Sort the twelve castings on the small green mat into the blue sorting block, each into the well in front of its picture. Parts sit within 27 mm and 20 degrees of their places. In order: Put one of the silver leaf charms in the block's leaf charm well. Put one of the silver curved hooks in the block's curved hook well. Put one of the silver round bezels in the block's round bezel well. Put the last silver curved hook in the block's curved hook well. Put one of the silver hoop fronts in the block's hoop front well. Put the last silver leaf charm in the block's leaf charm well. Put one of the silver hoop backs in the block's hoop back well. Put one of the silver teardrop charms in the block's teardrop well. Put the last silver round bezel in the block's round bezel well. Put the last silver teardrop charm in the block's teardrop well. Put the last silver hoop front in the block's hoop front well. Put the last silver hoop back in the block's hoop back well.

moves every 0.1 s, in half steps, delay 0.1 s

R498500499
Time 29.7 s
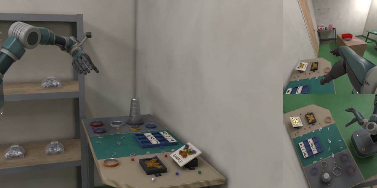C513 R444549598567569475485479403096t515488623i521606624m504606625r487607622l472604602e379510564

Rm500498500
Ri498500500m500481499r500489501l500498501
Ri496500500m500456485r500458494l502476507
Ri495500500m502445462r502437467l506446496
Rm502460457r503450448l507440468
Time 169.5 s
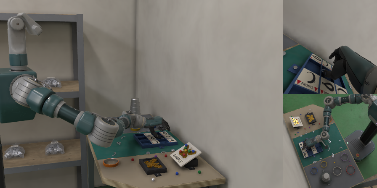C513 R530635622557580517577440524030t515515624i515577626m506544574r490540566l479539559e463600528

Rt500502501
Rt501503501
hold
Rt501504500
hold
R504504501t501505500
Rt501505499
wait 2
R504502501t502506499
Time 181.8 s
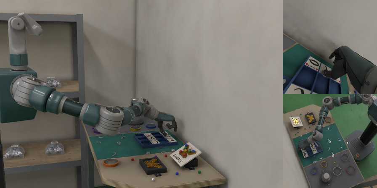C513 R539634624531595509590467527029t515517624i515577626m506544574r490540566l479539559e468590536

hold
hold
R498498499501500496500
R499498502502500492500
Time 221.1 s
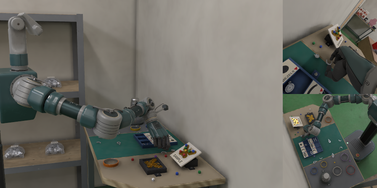C513 R526641580509599505549500413009t517530606i518564608m506543574r490540566l479539560e467591529

hold
R501508498
R502518494
R502524494
R499520498
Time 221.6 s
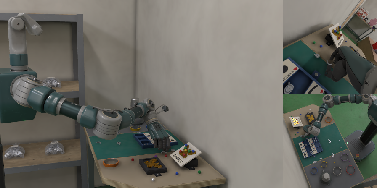C513 R526642580509599505549500413009t517530606i518564608m506543574r490540566l479539560e466592529

hold
R498502501
hold
hold
Rt500505500i501495500
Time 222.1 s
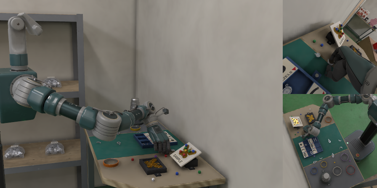C513 R527646579509599505549499413009t517530606i518564608m506543574r490540566l479539560e466593529

hold
Ri500495500
Ri500495500
Rt500501500i500495500
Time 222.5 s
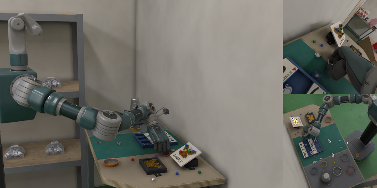C513 R527646579509599505549499413002t517535606i518559608m506543574r490540566l479539560e466593529

Rt500502500i501495500
Rt500502500i501495500
Rt500503500i501495500
Rt500503500i500497500
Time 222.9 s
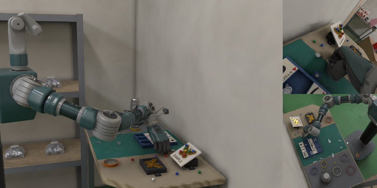C513 R527646579509599505549500413000t517537606i519553608m506543574r490540566l479539560e466593529

Rt500498500i499500500
Rt500500498i500498498m500500499r500500499l500500499
Rm500500497r500500497l500500498
R498494501t500502499i500497499l500500497
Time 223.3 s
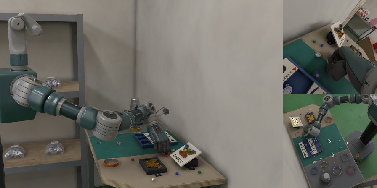C513 R527646579509599505549500413000t517536606i519552607m506543573r490540565l479539559e466593529

R498484501m500500497r500500497
R495474503502502492500m500500497r500501498l500501498
R495468503503502480500
R493468504504500470500r499501499l500501499
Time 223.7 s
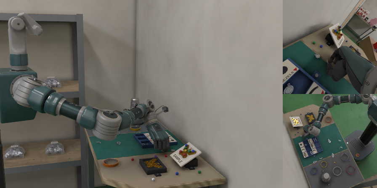C513 R527642580513599505549499413000t517536606i519551608m507544569r490540562l479540556e466593528

R489466510505500466500
R489474511505500472500
hold
R498496501
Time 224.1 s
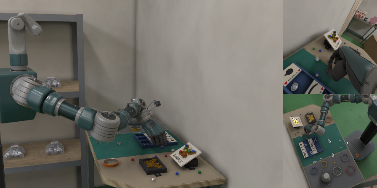C513 R526637581532594509548492413000t517536606i519551608m507544569r490541561l478540555e465593524

hold
hold
R485490519501498498500e506492510
R470480542499494496500
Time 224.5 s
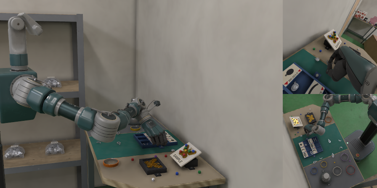C513 R526637581532594509548492413000t517536606i519551608m507544569r490541561l478540555e465593524

R452480570502488494500
R439488587503480495500
R432496598503474497500
R429502601500472500500e504510555
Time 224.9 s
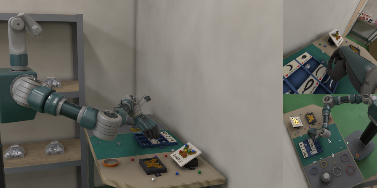C513 R516633596534593514556491418000t517536606i519551608m507544569r490541561l478540555e466593530

R431506604498472501500e504506563
R432508600497474503500e501508565
R440514585496476515500e500506562
R453516568495482528500e498506555
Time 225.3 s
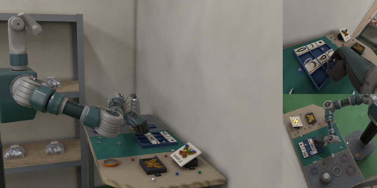C513 R502635617529594518571491430000t517536606i519551608m507544569r490541561l478540555e467595542

R471522546494488523500
R480526528496492514500
R489524511498496506500
R495516503499498502500
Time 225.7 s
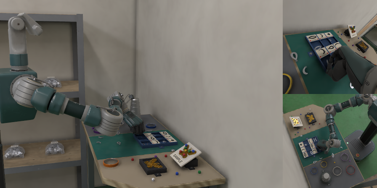C513 R496640625515598517577499436000t517536606i519551608m507544569r490541561l478540555e466597551

hold
hold
hold
hold
R498500501500498500500t500501500i500499500
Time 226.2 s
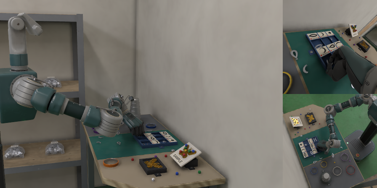C513 R496642625514598517577499437000t517536606i519551608m507544569r490541561l478540555e465598551

Rt500499500i500501500
R498498499t500498500i500502500
R496484501499496498500t500497500i500503500
R488470505500492494500t500494501i499509500m500500502r500500502l500500501
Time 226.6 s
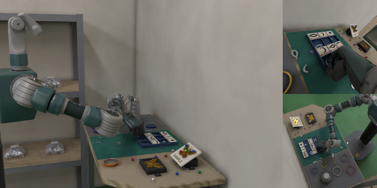C513 R496642625514598517578500438000t517535606i519553608m507544569r490541561l478540555e465598551

R471464517503482482500t500490501i498513500l501499502
R451468530505472472500t500490500i498514500m500500502r500500502l501499503
R431476542501458473500m500500502r500500502e504490501
R421484549495448480500t500498500m500500503r500500502l500500502e504488507
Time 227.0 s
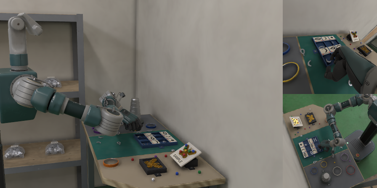C513 R490635630524595521586490450016t517525606i517567608m507544571r490541564l479539558e466597550

R423494550487444494500m500500503r500500502e504484516
R427504547477448508500e503484526
R442510538468460520500
R452516531464470528500
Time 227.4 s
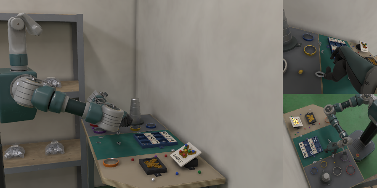C513 R475635639517597518598485486018t517524607i517569608m507543574r490541566l478539559e467594554

R468522520469478525500
R478528513479484517500
R490526506489490510500
R495518503
